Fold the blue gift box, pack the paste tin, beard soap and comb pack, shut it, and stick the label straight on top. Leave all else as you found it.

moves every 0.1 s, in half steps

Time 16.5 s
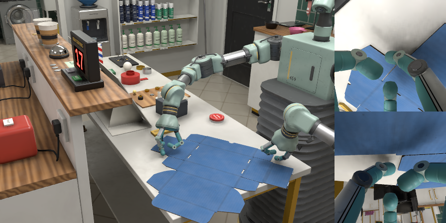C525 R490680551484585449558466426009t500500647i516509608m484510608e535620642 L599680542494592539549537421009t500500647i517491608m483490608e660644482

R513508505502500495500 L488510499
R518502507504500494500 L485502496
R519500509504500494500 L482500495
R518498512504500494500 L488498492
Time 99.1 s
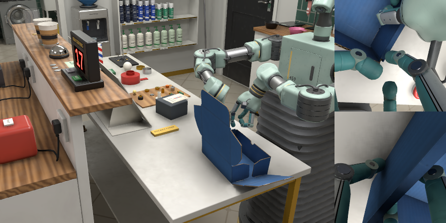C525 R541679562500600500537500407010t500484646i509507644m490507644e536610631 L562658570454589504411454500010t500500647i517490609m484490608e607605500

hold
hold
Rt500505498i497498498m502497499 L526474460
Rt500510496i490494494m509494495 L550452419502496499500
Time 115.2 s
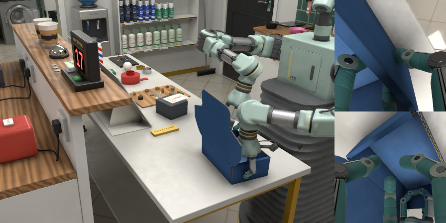C525 R557654557473596490574513434030t500477647i520512646m481511647e539587625 L561677511500600500537500407004t500514643i506494641m495494640e627613485

R560480463514418522500 L503514501
R555484456514416522500
R551488451512416523500
R547490449512416523500
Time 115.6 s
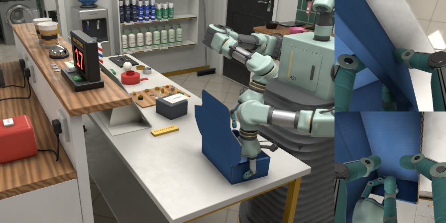C525 R565652550468593483593528476030t500477647i520512646m481511647e544580616 L561677511499600500537500407004t500514643i506494641m495494640e627613485

R546494447512418523500
R546492445514418522500
R546492445514418522500
R546492445514416522500
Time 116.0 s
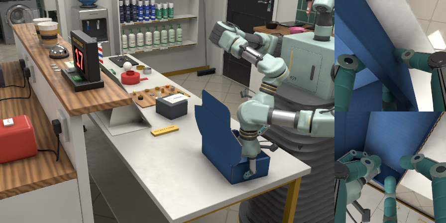C525 R572651542466591476591538516030t500477647i520512646m481511647e551576608 L561677511499600500537500407004t500514643i506494641m495494640e627613485

R544492446512416521500
R544492446512418521500e534480468
R534494459510436517500
R522496475505460511500
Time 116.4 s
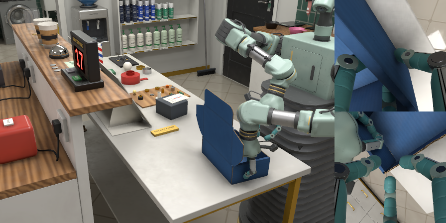C525 R579650532468589467567546558030t500477647i520512646m481511647e556573603 L561677511499600500537500407004t500514643i506494641m495494640e627613485

hold
L503512501
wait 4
R499498503
R497498503
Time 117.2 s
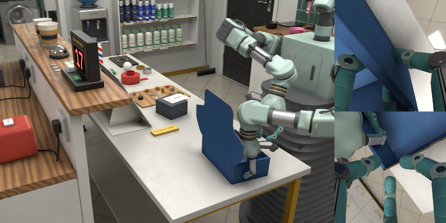C525 R580650531469588465564546561030t500477647i520512646m481511647e557572602 L561677511499600500537500407004t500514643i506494641m495494640e627613485

hold
hold
hold
hold
Rt500505500i499500502m500500501
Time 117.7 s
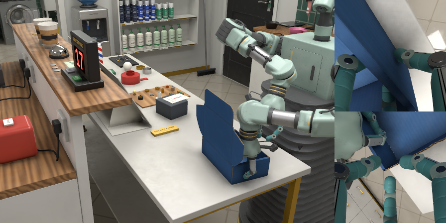C525 R580650531469588465564546561030t500477647i520512646m481511647e557572603 L561677511499600500537500407004t500514643i506494641m495494640e627613485

Rt500518500i501502506m502499504
Rt500538495i499502508m503498506
Rt500547486i497502507m500499508
Rt500537484i492499503m504497504
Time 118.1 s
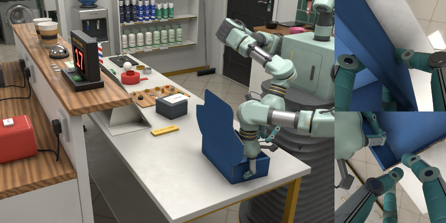C525 R580650531469588465564546561030t500520640i520515656m480511655e557572603 L561677511499600500537500407004t500514643i506494641m495494640e627613485

Ri493498500 Li484512487
Rt500508493i496498500 Lm516513487
R501498502t500500499i497498499m503498499 Li485512487
Rt500491506i495495490m505497490 Lm515513487
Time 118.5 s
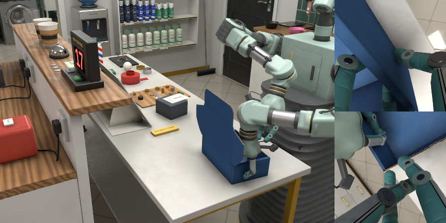C525 R580650531469588465564546561028t500532631i513512655m486508654e557572603 L561677511499600500537500407004t500514643i506494641m495494640e627613485

Rt500477514i494493472m506497472 Li486512487
Rt500476513i504498458m497503459 Lm514513487
Rt500481508i510503465m491506465 Li487512487m513513487
Rt500483509i502503478
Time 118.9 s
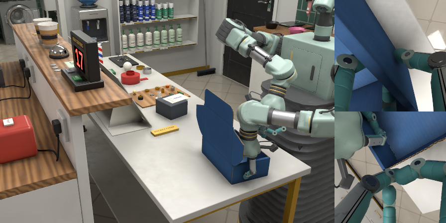C525 R580650531469589465564546561012t500509643i515508613m485508613e557572603 L561678511499600500537500407004t500514643i506494640m495494640e627613485

Rt500491504i502503491m497503494 Lm512513487
Rt500494502i502501497m499501498 Li488512488m512513488
Ri502501498 Li487512488m513513488
R502508486t500496501m500500498 Lm514513488
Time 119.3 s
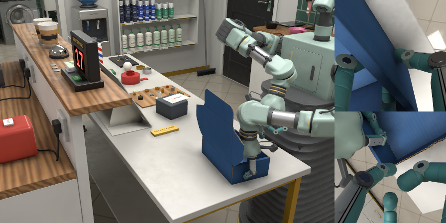C525 R580650531469588465564546561010t500501646i516509608m484510609e557572603 L561678511499600500537500407004t500513643i506494639m495494639e627614485

R505524461 Li486513489
R508538440502500499500 Li485513489
R511546430 Lm515513488
R508544444 Li485513488
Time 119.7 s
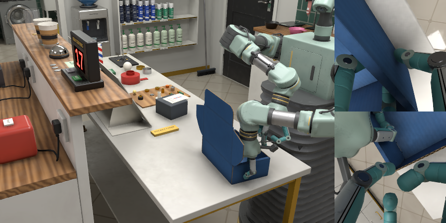C525 R581656522469589466564546562010t500500646i516509608m484510608e560577596 L561678511499600500537500407004t500513643i506494640m495494639e627614485

R503538468 Li484513488m516513488
R501530488
R501526497
R500526500
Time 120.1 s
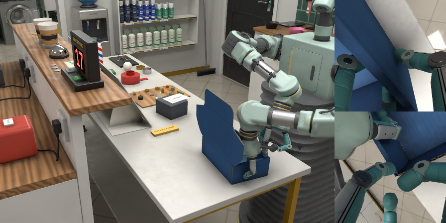C525 R581661519469589466564546562010t500500646i516509608m484510608e562582593 L561678511499600500537500407004t500514643i506494640m495494640e627613485

R501526502 Li483513487m517513487
R500526504
R500534504t500500501
R500534504
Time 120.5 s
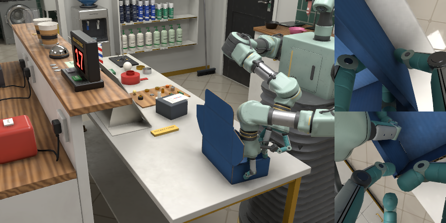C525 R581662519469588465564547561010t500500646i516509608m484510608e562584592 L561678511499600500537500407004t500513643i506494641m495494640e627614485

hold
hold
R501516502
R501500502
R501482502
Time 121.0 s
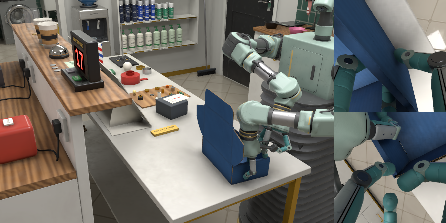C525 R581662519469588465564547561010t500500646i516509608m484510608e562584593 L561678511499600500537500407004t500513643i506494641m495494640e627614485

R498464510t500501501
R488442551
R473428602499506498500 Lt500483491
R445436638499522494500 L503504501
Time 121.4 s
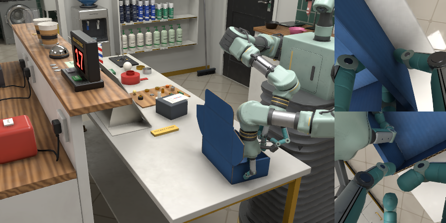C525 R580655525469589466565546561010t500501647i516509608m484510608e558578598 L561678511499600500537500407004t500513643i506493641m495493641e627614485

R423450652499542487500 L502500505
R406466653499556483500t500499499 L501500517500498500500
R399474652498562481500e430484643 L499500533500494500500
R397478653498566481500 L499500546500492500500
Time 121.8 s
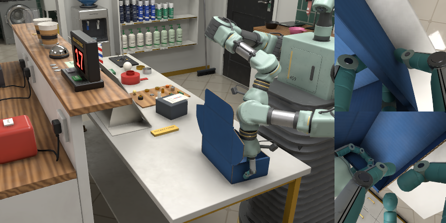C525 R566649549468591473581541541009t500500646i516509608m484510608e546572619 L561678512499600500538500408004t500514643i506494641m495494641e626614486

R395480653500566480500 L497500554500492500500t500482490
R393480654500566480500 L499500557502492499500
R392480652500566480500 L499502557502492499500
R392480652498566481500 L499502557502492499500
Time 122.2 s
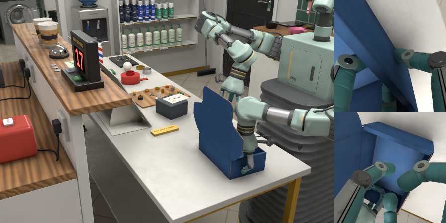C525 R548646574471594484595531508010t500500646i516509608m484510608e538572645 L561677520500600500542500409004t500514643i506494641m495494641e623615488

R394480652498566481500 L498500555502492499500
R394480652498566481500e502512654 L498500555502492499500
R393482650498564481500e513512643 L497502554502492499500t500486493i487510490m513510490
R393480650498564481500 L498504540t500495498i495503497m505504497
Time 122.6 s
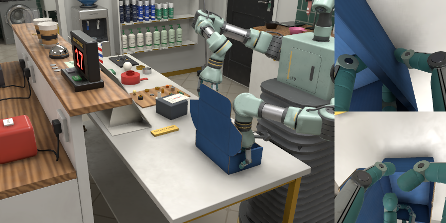C525 R531643598477597492594520473010t500500646i516509608m484510608e537574672 L560677528500600500546500411004t500514643i506494641m495494641e620616491

R393482650500564480500 L500508524t500501500i501500500m499500500
R393480650498566481500 Lt500502500i502499500m498499500
R393482650500566480500 L502504504t500502500i502499500
R393480650498566481500 L500496500499500503500
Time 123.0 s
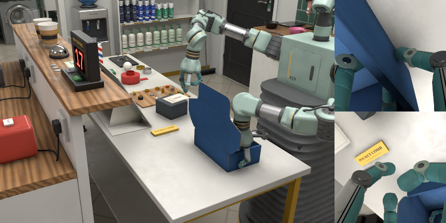C525 R513640622486599498580510440010t500500646i516509608m484510608e541577691 L560679531500600500547500412009t500517644i508493642m493493641e618617492

R393480650500566480500 L503492501498500505500
R394480652499566483500 L503490503497500508500t500499499
R401480642499562483500 L506488504495500509500
R430484603500544489500 L510484507494500511500
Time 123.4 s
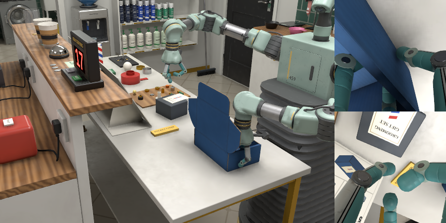C525 R495638647497600500553501415010t500500646i516509608m484510608e545579699 L560678531497600499547500412010t500518644i508493642m493493641e619617491

L512476508493500514500
R489492520 L517452508493500514500
L517428508493500514500
L517406510493500514500
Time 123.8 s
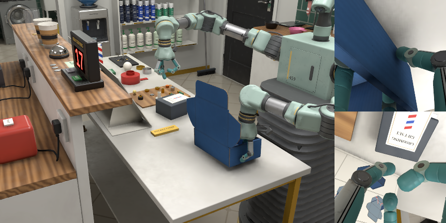C525 R491637654500600500544500410010t500500646i516509608m484510608e545579700 L561672532489599495547500412010t500518643i508492642m493493641e621613489

R502498499 L524400509492500512500t500503500i504498501m495497501
L554416485496502506500t500516502i519491503m480490503
L587442455500506500500t500529502i532484504m469485504
L615464428504508494500t500531502i531484503m469485503
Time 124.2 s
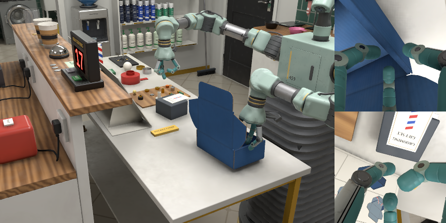C525 R490637654500600500544500410010t500500646i516509608m484510608e545579700 L568658531485598492546500411044t500533645i524485645m476484645e626605485

L627472416505510491500i522488501m478489502
L629474415504510489500m488494501
L629474417503510488500i505498500
L629476417503510488500
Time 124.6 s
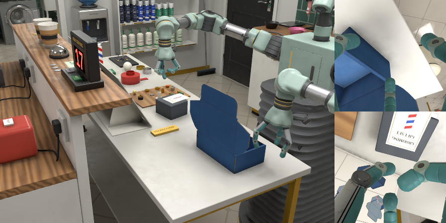C525 R491637654500600500544500410010t500500646i516509608m484510608e545579700 L588654517489599495542500409090t500553646i546473646m455474647e648602475

L629476415503510488500
L629476415506512489500
L629476415506512489500
L629476415504510489500
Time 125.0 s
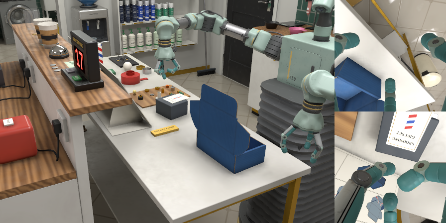C525 R490637654500600500544500410010t500500646i516509608m484510608e545579700 L609650504495600498536500407091t500554646i546473646m454473647e673600471

L622478420504510489500
L590482445
hold
L519494489
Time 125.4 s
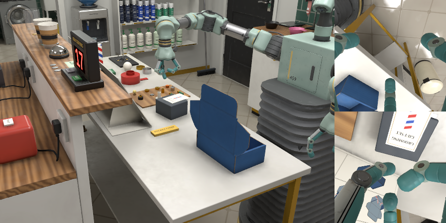C525 R491636654500600500544500410010t500500646i516509608m484510608e544579699 L625647493499600500532501405091t500554646i546473646m454473647e692599473

L505498498
L502498499499500498500
hold
hold
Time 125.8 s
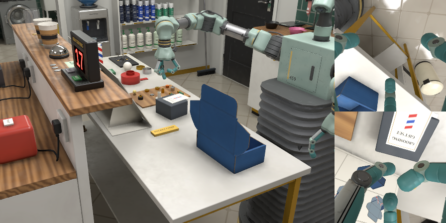C525 R490637654500600500544500410010t500500646i516509608m484510608e544579699 L625647493500600500532500405091t500554646i546473646m454473647e692599473

L501498502
hold
hold
R503498501
L501498502
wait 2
R503496501t500496502i501501504m499500504
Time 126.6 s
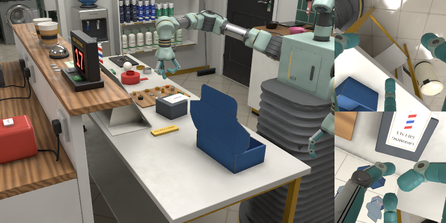C525 R491637654500600500544500410010t500499646i516509608m483510608e545579700 L625648493500600500532500405091t500554646i546473646m454473647e692599473

Rt500476507i508505521m492505521
Rt500453509i529517537m471517537
Rt500436501i543525533m457525533
Rt500445494i545526516m455526516
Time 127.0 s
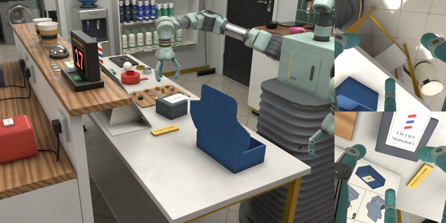C525 R491637654500600500544500410101t500442654i551529648m449529648e545579700 L625648493500600500532500405091t500554646i546473646m454473647e692599473

Rt500465491m472516502
Rm487507498
hold
hold
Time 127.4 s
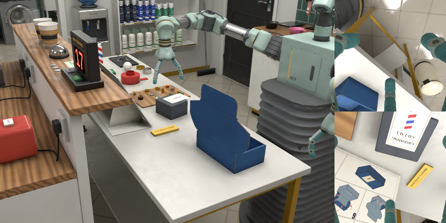C525 R491636654500600500544500410142t500419647i570541647m429540647e545579700 L625648493500600500532500405091t500554646i546473646m454473647e692599473

Rt500499500 B500499500
B500494500
B500487500
B500480501
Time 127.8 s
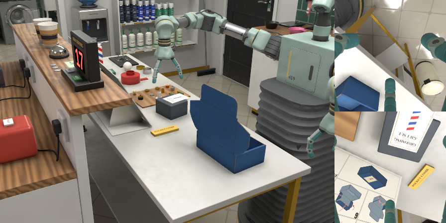C525 R489636656499600501545501410142t500418647i570541647m429541647e543579702 L624648495500600500532501405091t500554646i546473646m454473647e691599475

B500474501
B500468500
B499462500
L501496502 B499457501
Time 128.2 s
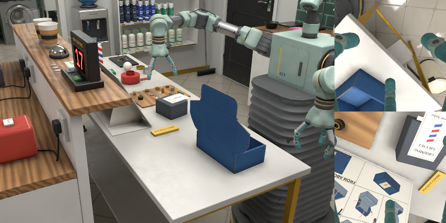C525 R482636669500600501545501411142t500418647i570541647m429541647e537579714 L617648509500600500532500405091t500554646i546473646m454473647e684599487

B499451501
B500447501
B500442501
B499439501
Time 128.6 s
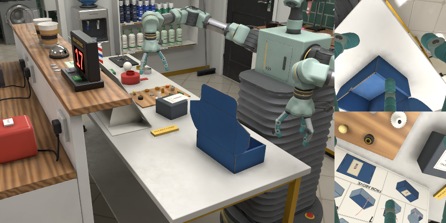C525 R471636690500600501545501411142t500418647i570541647m429541647e526579733 L606648530500600500532500405091t500554646i546473646m454473647e674599508

B499435501
B499433501
B500431502
B499430502
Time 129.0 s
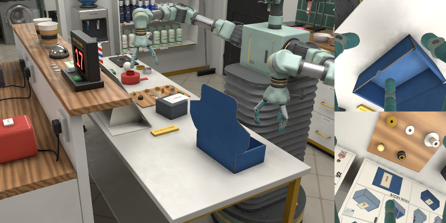C525 R457636715500600500545501411142t500418647i570541647m429541647e512579758 L593647556500600500533500405091t500554646i546473646m454473647e661599533

B499429501
B499428501
B500429501
B500430501
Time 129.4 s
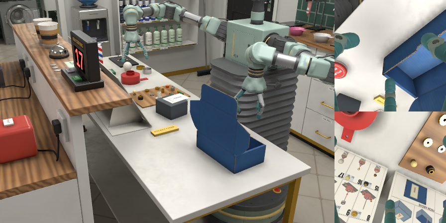C525 R442637742500600500546500411142t500418647i570541647m429541647e497579785 L578647583500600500533500406091t500554646i546473646m454473647e647599561

B499432501
B499434502
B499438502
B500441501
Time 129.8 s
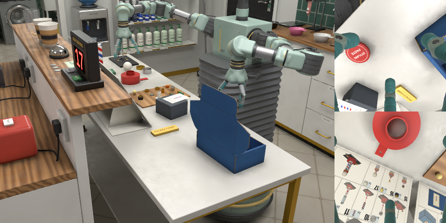C525 R428637766500600500546500411142t500418647i570541647m429541647e483579810 L565647608500600500533500406091t500554646i546473646m454473647e634599586

B500445500
B499450501
B499455501
B500460501
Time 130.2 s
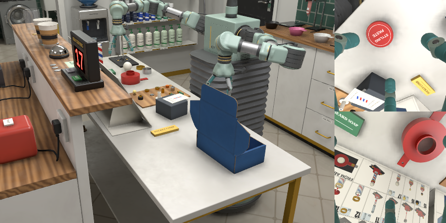C525 R418637785500600500546500411142t500418647i570541647m429541647e472579829 L555647627500600500533500406091t500554646i546473646m454473647e624599606

B500465501
B499472501
B500478500
B500485500
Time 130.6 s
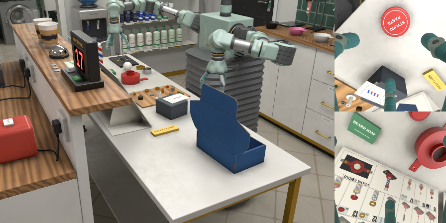C525 R412637795500600500546500411142t500418647i570541647m429541647e465579840 L550647637500600500534500406091t500554646i546473646m454473647e618599617

B500491500
hold
hold
hold
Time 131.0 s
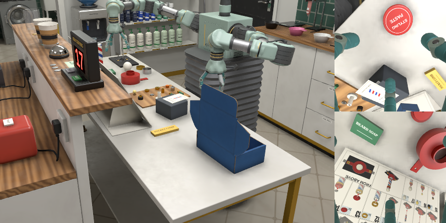C525 R412636795500600500546500411142t500418647i570541647m429541647e464579842 L549647638500600500534500406091t500554646i546473646m454473647e617599619

hold
hold
R472534532500504500500t500503500i498499500m502499500 L514536483500496500500
R443568560500506500500t500511500i491495500m509495500 L525578467500490500500
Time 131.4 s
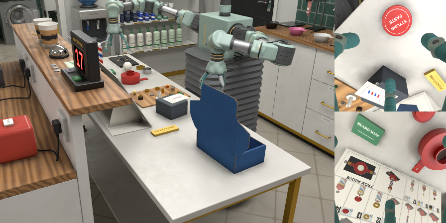C525 R409639797500600500546500411142t500420647i569540647m431540647e464580842 L550650636500600500535500406091t500554646i546473646m454473647e617599619

R425604579500508500500t500512500i491495500m510495500 L527620466
R426620576500508500500t500510499i491495499m509495499 L517630479
R448640556t500507499i492495499m509495499 L510598493
R471646534t500505500i491495500m509495500 L504554500
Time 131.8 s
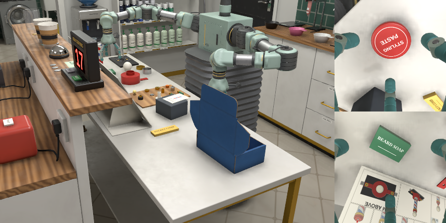C525 R398659808501600500542500409115t500434646i556533647m444532647e461590840 L553669633500600500538500407091t500554646i546473646m454473647e622605620

R491610515t500505500i490494500m510494500
R499562507t500506500i490494500m510494500 L503504501
Rt500508500i491495500m509495500
Rt500508500i496498500m504498500
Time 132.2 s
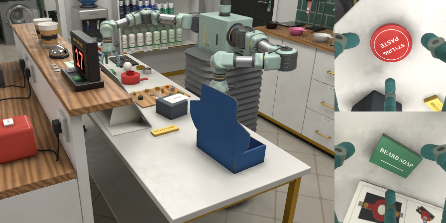C525 R397670809500600500542500409092t500442646i545526647m455526647e460597840 L553670633500600500538500407091t500554646i546473646m454473647e622605621

Rt500508500i497498500m503498500
Rt500504500i499500500m501500500
Rt500499500i494496499m506496499
Rt500501500i499499500m501499500
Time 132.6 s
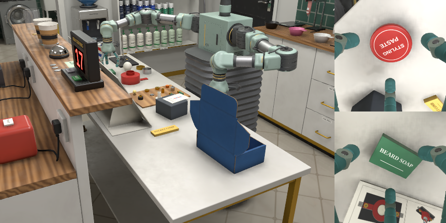C525 R397671809500600500542500409084t500446646i542524646m459524646e460597840 L553670633500600500538500407091t500554646i546473646m454473647e622605621

R504500500t500503500i498499500m502499500 L503500501
R504514500498500501500i501501500m498501500 L503514501
R504530498i497499500m502499500 L503532501
R504536498t500502500i501501500m499501500 L503540501
